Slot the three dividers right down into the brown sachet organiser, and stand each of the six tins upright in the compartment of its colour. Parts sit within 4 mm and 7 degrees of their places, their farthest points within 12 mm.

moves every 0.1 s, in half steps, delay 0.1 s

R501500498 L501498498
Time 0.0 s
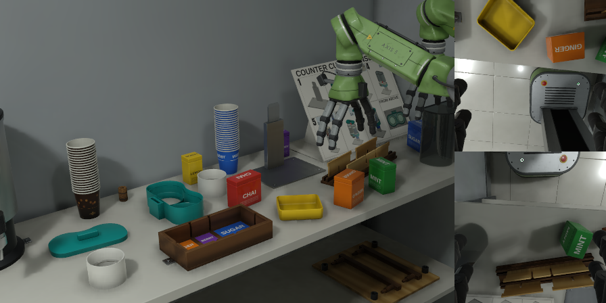C521 R627625654500600500424500435126t518426647i518574647m482574647r482426647e693582618 L565625605500600500576500565126t518574647i518426647m482426647r482574647e620582555

B504502498
B516508492
L500500500 B530515484
B541520478
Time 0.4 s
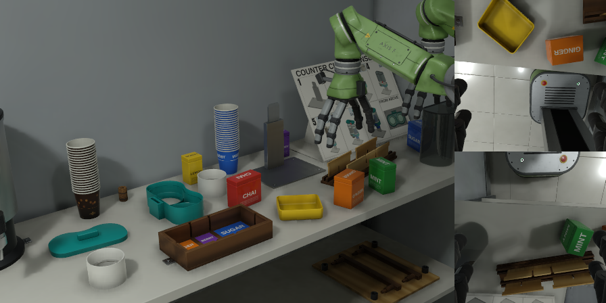C521 R625625656499600501423500437126t518426647i518574647m482574647r482426647e688582621 L562624609499600500577501563126t518574647i518426647m482426647r482574647e613582558

B545521476
R490502506 B542519478
B532515484
B516508492
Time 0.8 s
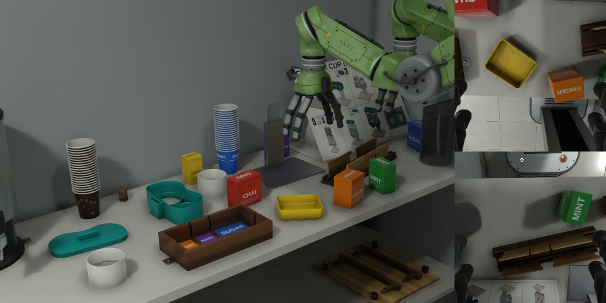C521 R610626669501600500419501441126t518426647i518574647m482574647r482426647e675581627 L543627626501600499581500558126t518574647i518426647m482426647r482574647e596582570

hold
hold
hold
hold
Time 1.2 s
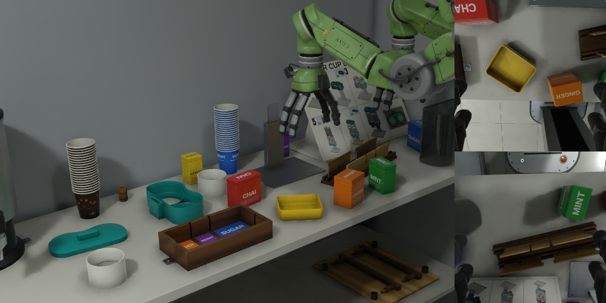C521 R613625668500600500419500442126t518426647i518574647m482574647r482426647e675581627 L547624625499600500581500558126t518574647i518426647m482426647r482574647e596582570

hold
hold
hold
hold
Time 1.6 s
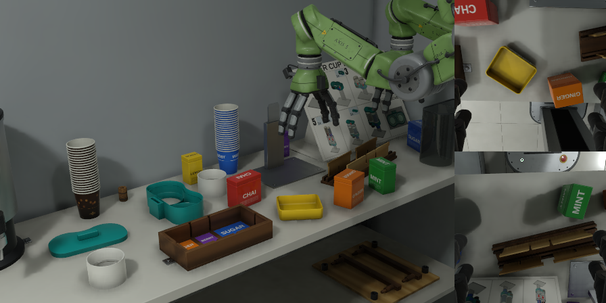C521 R611626669500600500419500442126t518426647i518574647m482574647r482426647e674582628 L544626626500600500581500558126t518574647i518426647m482426647r482574647e595582571

hold
hold
R502502501 L503502499
R499514502e497514501 L499514502e499514502
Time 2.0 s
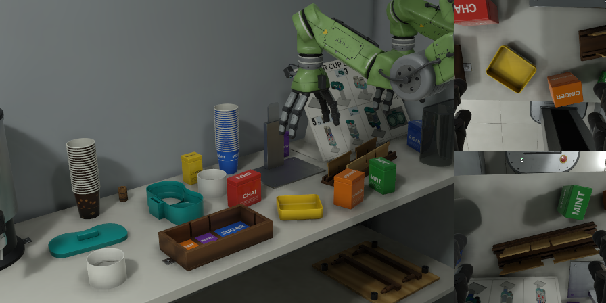C521 R612625669500600500419500442126t518426647i518574647m482574647r482426647e674582628 L545625626500600500581500558126t518574647i518426647m482426647r482574647e595582571

R497530501e500530500 L497530501e499530502
R500544500e500544500 L500544500e500544500
R501552498e500550500 L501552498e500550500
R504552498e501550498 L503552499e500550500
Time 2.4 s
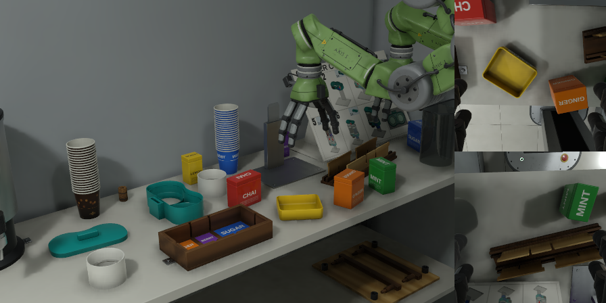C521 R611634669500600500419500442126t518426647i518574647m482574647r482426647e674590628 L545634626500600500581500558126t518574647i518426647m482426647r482574647e595590571

R504548498e500548500 L501546498e500546500
R503546499e500546500 L501546498e500546500
R500540500e499544502 L501540498e500544500
R500526500e497534501 L501526498e499536502
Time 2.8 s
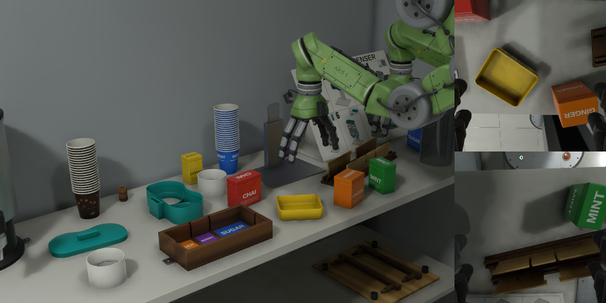C521 R612644669500600500419500442126t518426647i518574647m482574647r482426647e674599628 L545644626500600500581500558126t518574647i518426647m482426647r482574647e595600571

R501510498 L503510499
hold
hold
hold
